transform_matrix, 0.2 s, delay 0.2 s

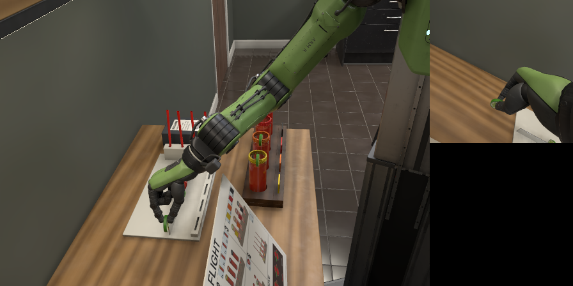R 492 -428 1049, 24 3 -97, 45 -89 9, 0, tips 15 39 125, 16 56 126, 6 44 66, -10 41 58. Base. Camera 942 28 1644, -69 -48 -55, -54 84 -6
matrix: 0.857 0.453 0.245 0.492 0.461 -0.887 0.028 -0.428 0.230 0.089 -0.969 1.049; gripper: 0.000; thumb: 0.015 0.039 0.125; index: 0.016 0.056 0.126; middle: 0.006 0.044 0.066; ring: -0.010 0.041 0.058
base: 0.000 0.000 0.000

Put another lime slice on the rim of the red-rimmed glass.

matrix: 0.857 0.454 0.245 0.492 0.461 -0.887 0.029 -0.428 0.230 0.088 -0.969 1.049; thumb: 0.015 0.045 0.122; index: 0.017 0.049 0.124; ring: -0.010 0.041 0.059
base: -0.024 0.000 -0.008
